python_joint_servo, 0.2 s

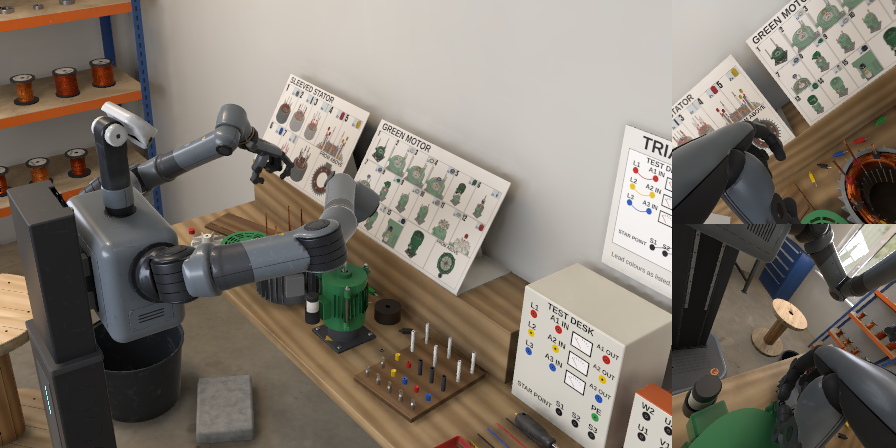R joints 93 55 -85 93 138 -72 -77, 515 -48 187, 0 -1 -100, -57 82 -1, 0, tips 17 34 107, 25 54 109, 6 44 71, -13 41 63. L joints 34 62 -12 128 53 -100 52, 546 260 289, 0 0 -100, -99 -11 0, 28, tips 17 -16 108, 27 -78 109, 6 -44 75, -13 -40 66. Torso joints 609. Base. Camera -402 -1595 1292, 46 74 -48, 85 -53 0
right.servo_j([1.625, 0.953, -1.476, 1.630, 2.414, -1.252, -1.341])
right.gripper.move(0.000)
right.move_thumb(0.017, 0.034, 0.107)
right.move_index(0.025, 0.054, 0.109)
right.move_middle(0.006, 0.044, 0.071)
right.move_ring(-0.013, 0.041, 0.063)
left.servo_j([0.601, 1.075, -0.214, 2.228, 0.925, -1.753, 0.907])
left.gripper.move(0.028)
left.move_thumb(0.017, -0.016, 0.108)
left.move_index(0.027, -0.078, 0.109)
left.move_middle(0.006, -0.044, 0.075)
left.move_ring(-0.013, -0.040, 0.066)
torso.move(0.609)
base.move(0.000, 0.000, 0.000)

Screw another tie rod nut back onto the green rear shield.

right.servo_j([1.700, 1.098, -1.599, 1.839, 2.348, -0.908, -0.941])
right.move_thumb(0.018, 0.043, 0.104)
right.move_index(0.024, 0.047, 0.105)
right.move_middle(0.006, 0.044, 0.068)
right.move_ring(-0.013, 0.041, 0.060)
left.servo_j([0.602, 1.075, -0.215, 2.225, 0.925, -1.751, 0.905])
left.gripper.move(0.029)
left.move_middle(0.006, -0.044, 0.074)
left.move_ring(-0.013, -0.041, 0.066)
